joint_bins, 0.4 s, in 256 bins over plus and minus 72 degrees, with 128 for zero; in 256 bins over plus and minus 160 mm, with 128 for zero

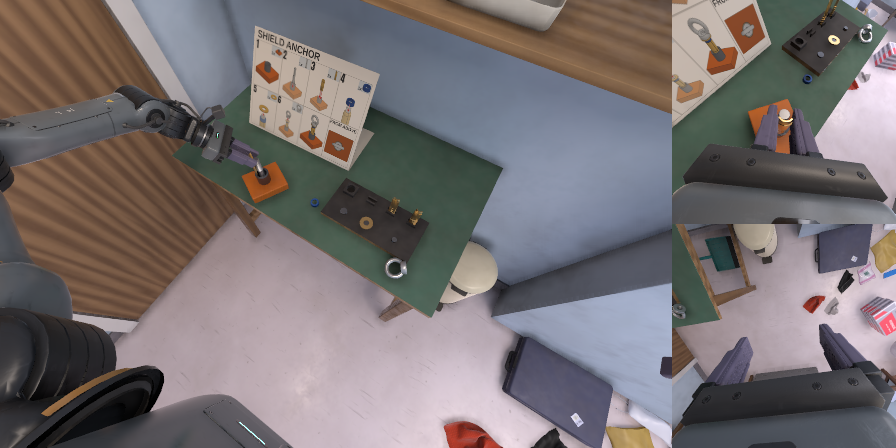R joints -26 130 18 106 -65 30 -53, 448 -437 333, 1 1 -100, 1 -100 -1, 94. L joints 84 81 -113 79 -30 43 -135, 488 498 140, 39 -63 -68, -85 -53 0, 21. Torso joints 560. Base. Head 33 66. Camera 210 32 770, 34 22 -91, 54 -84 0

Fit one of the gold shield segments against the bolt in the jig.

128 128 128 128 128 128 128 255 126 126 128 127 130 128 128 43 128 128 128 128 128 128
